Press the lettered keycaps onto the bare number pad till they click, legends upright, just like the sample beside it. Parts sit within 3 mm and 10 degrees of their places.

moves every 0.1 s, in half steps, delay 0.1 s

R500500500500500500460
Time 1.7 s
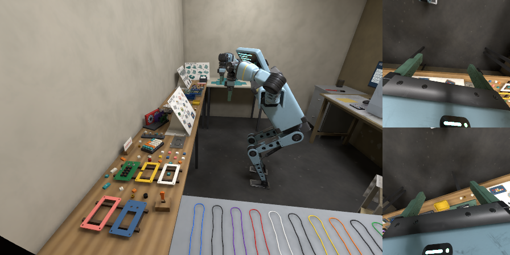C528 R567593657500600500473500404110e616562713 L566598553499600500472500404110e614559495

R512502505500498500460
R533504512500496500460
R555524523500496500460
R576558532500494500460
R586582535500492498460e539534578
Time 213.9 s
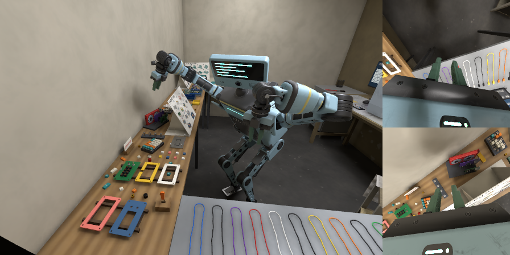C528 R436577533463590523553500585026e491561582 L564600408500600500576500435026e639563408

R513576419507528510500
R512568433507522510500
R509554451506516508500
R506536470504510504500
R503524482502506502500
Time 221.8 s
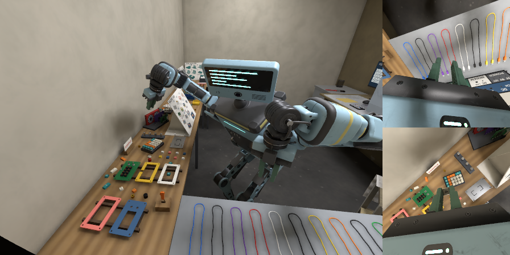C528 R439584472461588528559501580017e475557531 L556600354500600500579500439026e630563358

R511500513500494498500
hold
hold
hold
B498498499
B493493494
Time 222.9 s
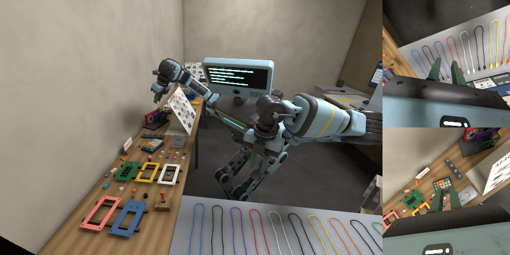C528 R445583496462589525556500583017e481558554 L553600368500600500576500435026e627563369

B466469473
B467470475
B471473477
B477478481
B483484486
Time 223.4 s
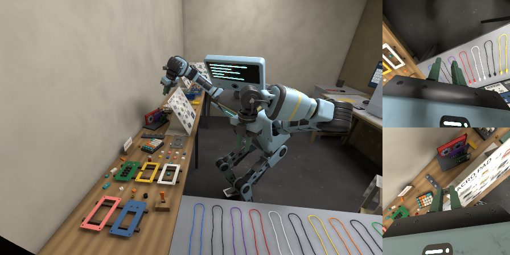C528 R454583535465589528564501577017e494558589 L548600397500600500569500428026e621563390

B490491492
hold
hold
hold
hold
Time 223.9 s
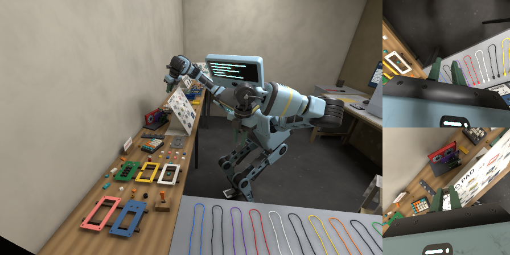C528 R456583545466589530566500575017e499558598 L546600404500600500567500426026e620563396

hold
hold
hold
R495494518500488498500
R490490541500474498500
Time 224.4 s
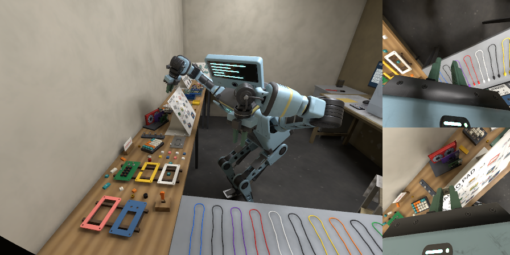C528 R456583545466589530566500575017e499558598 L546600404500600500567500426026e620563395

R486490565498460498500e504530578
R483494583498450498500e508544596
R479502591500448500500e516552601
R479508591502448502500e515564593
R481514589502448502500e513580585
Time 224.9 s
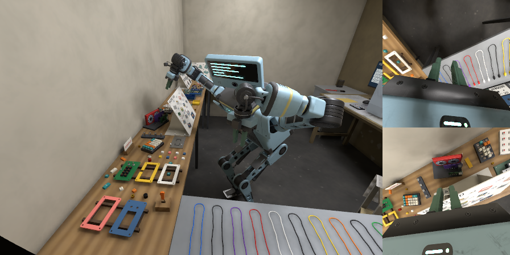C528 R452581563458590514532500595017e501567620 L546600404500600500567500426026e620563395

R481520587500450502500e523572579
R479528587500450502500e530572574
R481532585500450504500
R481538583500452504500
R481542581498452504500
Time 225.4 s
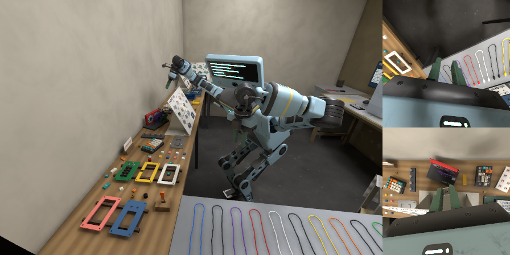C528 R446587588454588492484500599017e508586641 L546600404500600500567500426026e620563395

R481548579498450502500
R480554575498450502500
R480558571500452502500
R480564571500450502500
R480572565500450500500
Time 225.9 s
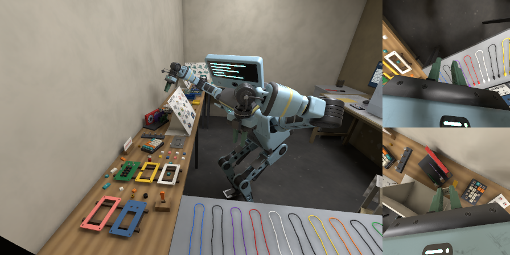C528 R441601609460587471441500581017e520598653 L546600404500600500567500426026e620563395

R480578563500450500500
R481586557502448500500
R481594551504446500500
R482602541506448498500
R486604531506454498500
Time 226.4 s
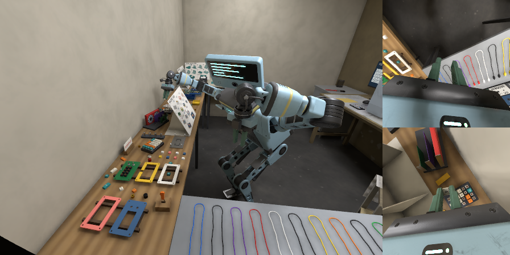C528 R435624626479587456410500543017e520602653 L546600404500600500567500426026e620563395

R489590519506466500500
R495570510506480500500
R498546504
R500528502500498500500
R500514500
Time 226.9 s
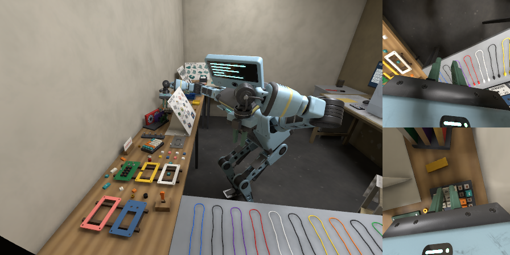C528 R433646631492589456402500518017e514605649 L546600404500600500567500426026e620563395

R500506500
hold
hold
R500500500
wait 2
R502504500
R504506500502498500500
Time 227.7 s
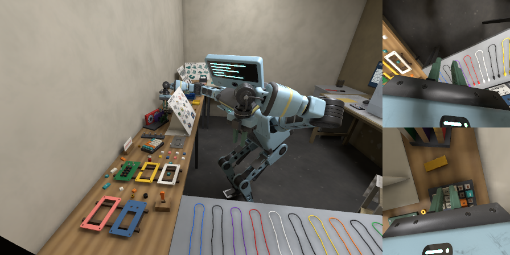C528 R433648631492589455402500518017e514605649 L546600404500600500567500426026e620563395

R502506500
R500504500
R500504500
hold
hold
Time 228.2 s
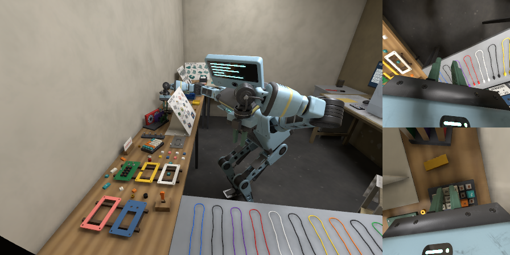C528 R433649631492589456401500517017e514606649 L546600404500600500567500426026e620563395

hold
R500500500500500500510
R500500500500500500505
hold
hold
R500496496
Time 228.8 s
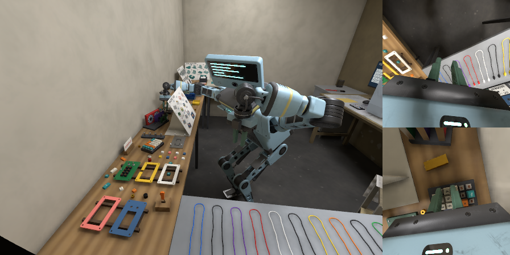C528 R433649631492589456401500517022e514606649 L546600404500600500567500426026e620563395

R499492490
R497490490
hold
hold
hold
R502500500500500500478
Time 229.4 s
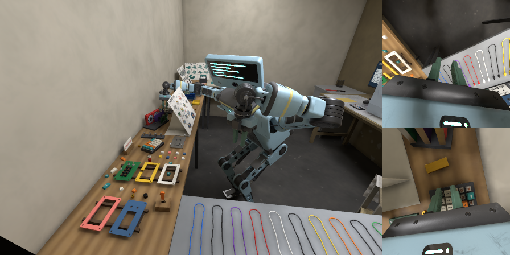C528 R433648629492589456401500517022e514605649 L546600404500600500567500426026e620563395

hold
R500500500
hold
R500508500
R500518500
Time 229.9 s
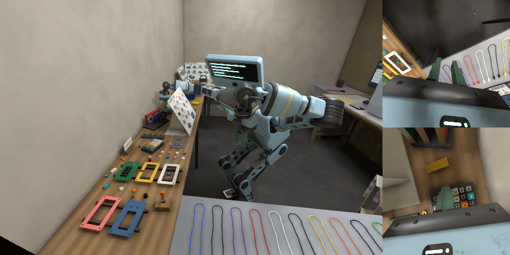C528 R433648629492589456401500517000e514605649 L546600404500600500567500426026e620563395

R500522500
R500516500
R500508502
R500496502
R500490500
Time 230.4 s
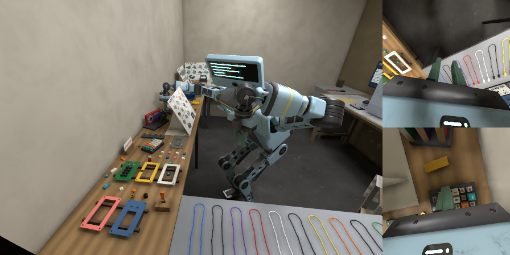C528 R433650629492589456401500517000e514606649 L546600404500600500567500426026e620563395

hold
R500496500
hold
hold
R504472502498502500523
R508440504496502500500
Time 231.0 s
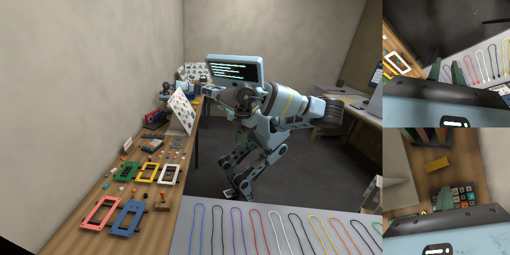C528 R433649629492589456401500517000e514606649 L546600404500600500567500426026e620563395

R514408501496504500500
R520388491496506500500
R525380477496506500500
R528384460496506500500e504474500
R527392442500506500500e498472494
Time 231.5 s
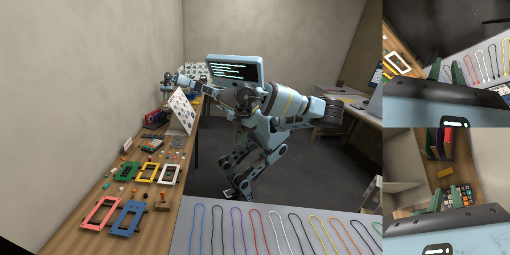C528 R437623627490588453402500521023e516601650 L546600404500600500567500426026e620563395

R526400428502506500500e485472487
R525410416504506498500e483472481
R527418406506504498500e474468473
R526428396508504498500
R524438390510506497500
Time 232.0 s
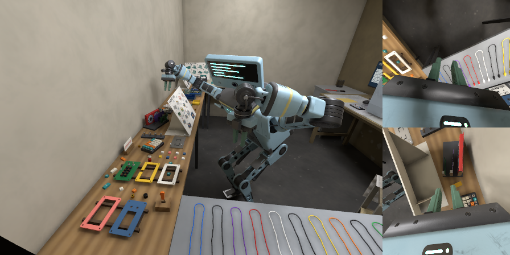C528 R445596607488589456404500527023e512593646 L546600404501600500567500426026e620563395

R524450388512506495500
R524462390512504495500
R521474405512502495500
R516486427510504497500e478470459
R509496451506504498500e489478475
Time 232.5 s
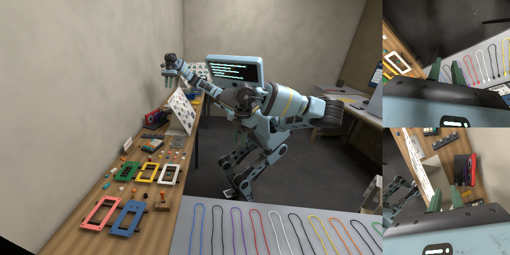C528 R452583578489594467405500531023e502584633 L546600404500600500567500426026e620563396

R506498472504502498500
R503500488
hold
hold
hold
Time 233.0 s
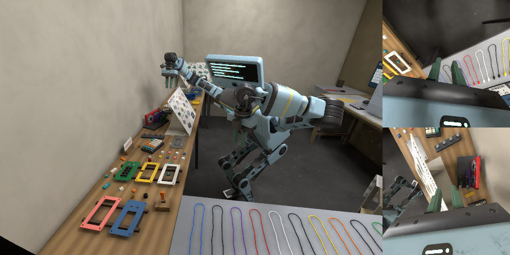C528 R454583570490595471406500533023e500580629 L546600404500600500567500426026e620563395

B501501500
B502505500
B503510500
B504515500
B505520500
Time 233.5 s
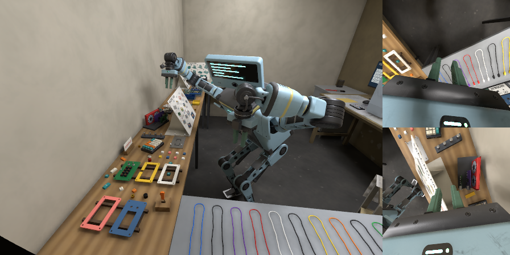C528 R453583569490595471406500533023e500580627 L546600402500600500567500426026e620563393

B506524499
B508528499
B509531500
B509533500
B510535500
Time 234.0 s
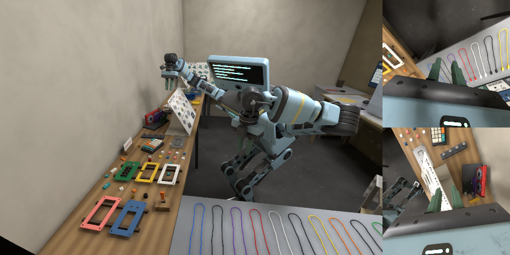C528 R455583554490595471406500533023e502580613 L548600388500600500567500426026e622563379

B510536499
B510536499
B510535499
B509533500
B509531500
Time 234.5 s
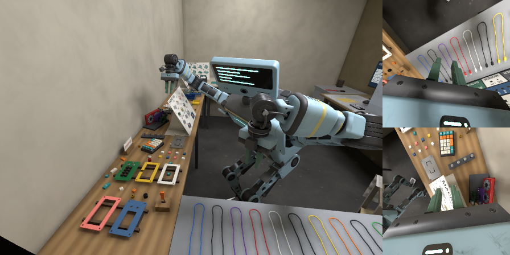C528 R458583534490595471406500533023e505580592 L550600368500600500567500426026e624563359

B508529500
B507526499
B506522499
B505518500
B504513500
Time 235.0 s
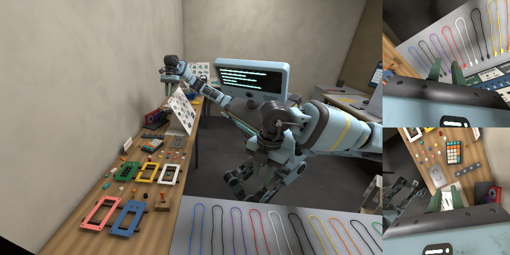C528 R460583518490595471406500533023e507580577 L552600352500600500567500425026e625563343

B502507500
hold
hold
hold
hold
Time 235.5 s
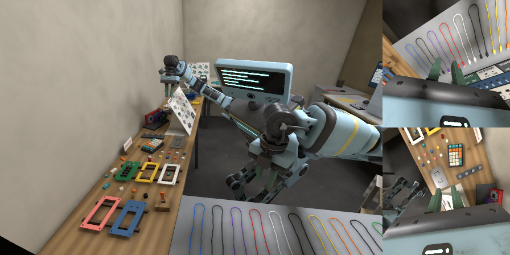C528 R460583515490595471406500533023e507580573 L552600348500600500567500425026e626563339

R498500496
R491502484502502500500
R482508467
R471536444504504498500
R464564428506506498500
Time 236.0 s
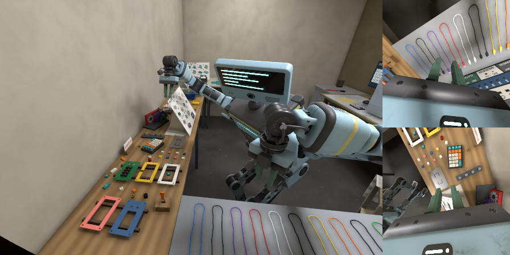C528 R458583511490595472406500534023e505580570 L552600348500600500567500425026e626563339

R460580426506506498500
R462584430506506500500
R464586432506506500500
R464586432504504498500e473520449
R464590432504504498500e475524447
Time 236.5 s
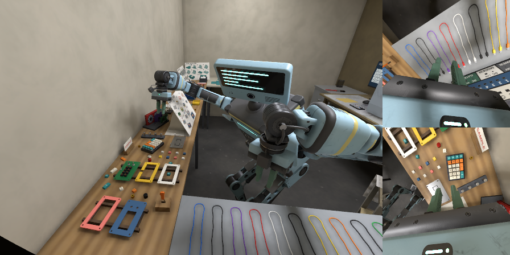C528 R448604492491597478408500540023e497585557 L552600348500600500567500425026e626563339

R464590434504506500500e477526445
R466590436504506500500
R466590436504506498500
R466594438504504498500
R469592442504504500500
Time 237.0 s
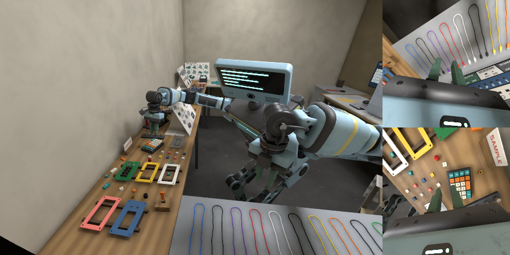C528 R438629473492598483410501544023e490592541 L552600348500600500567500425026e626563339

R475580453504504500500
R482564467
R489544481
R493528490500502500500
R498514496
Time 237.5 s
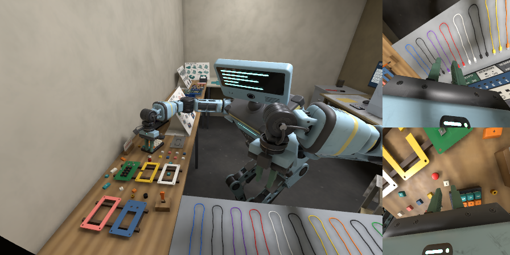C528 R432650462493599486411500546023e488601526 L552600348500600500567500425026e626563339

R500506498
R500502500
hold
hold
R498520500500486500506
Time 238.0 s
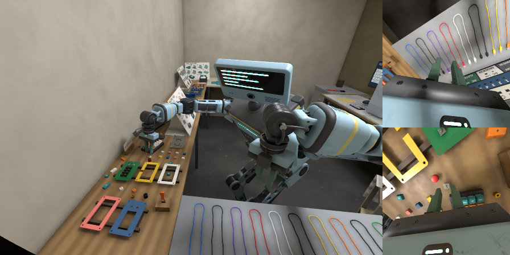C528 R431652461493599486412500547023e488602525 L552600348500600500567500425026e626563339

R498538498500476502500
R498538496500482500500
R498526498
R500518498
hold
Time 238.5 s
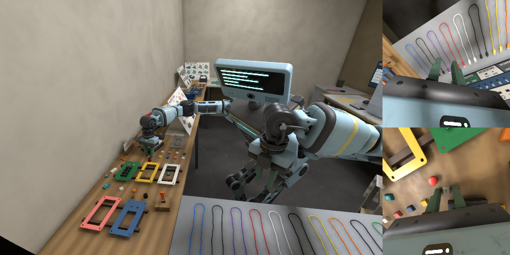C528 R431659461495599485407500536029e488606524 L552600348500600500567500425026e626563339

R500504498
hold
hold
R500504498500500500471
hold
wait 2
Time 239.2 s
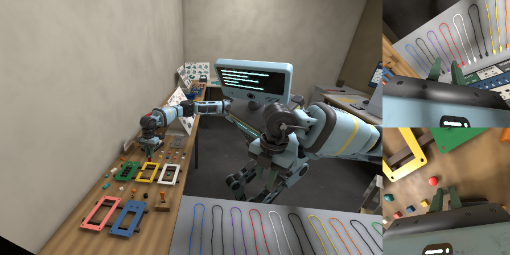C528 R431659460495599485407500536017e488606524 L552600348500600500567500425026e626563339

R498496500
R500482502
R506458504500496502500
R516438507500488500500
R535424516500476500500
R560418529500464500500
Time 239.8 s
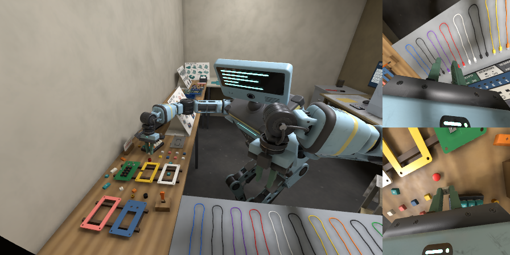C528 R433651461495599485405500532017e488603526 L552600348500600500567500425026e626563339

R578422540500454498500e510466578
R587432549498450496500e515468581
R591444557500450496500
R596450563500450498500
R596456565500452498500
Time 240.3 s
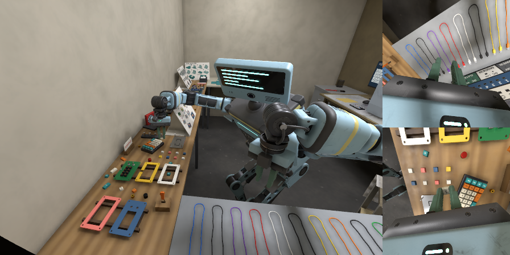C528 R454631473501599484400499490017e491594547 L552600348500600500567500425026e626563339

R596460567500454496500
R598466568500454496500
R598468570500454498500
R598470570500456498500e542496570
R598474570502456498500e544494566
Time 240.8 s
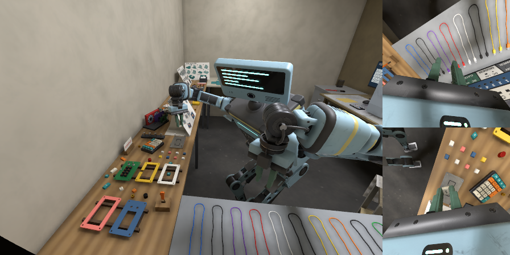C528 R480621491508599485414499448017e500594568 L552600348500600500567500425026e626563339

R600476572502456498500
R600478572500458496500
R600482572502458496500
R600482570502458498500
R592486563502462500500
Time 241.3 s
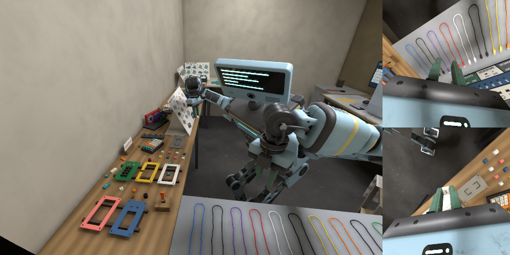C528 R507615511513599490442499419017e513594585 L552600348500600500567500425026e626563339

R579490552502468500500
R558494537502476498500
R535496522502486498500
R519498511500492498500
hold
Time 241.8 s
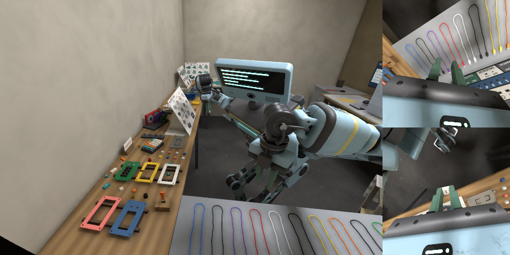C528 R526613524514599495465500406017e523596594 L552600348500600500567500425026e626563339

R502500502
hold
hold
B500499500
B501496499
B502493498
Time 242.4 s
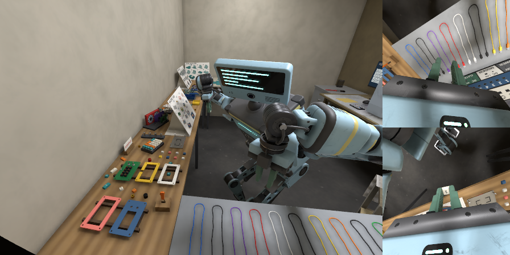C528 R527612524515599495466500406017e523596595 L552600348500600500567500425026e626563339

B502489497
B503485496
B504482495
B505479494
B505476493
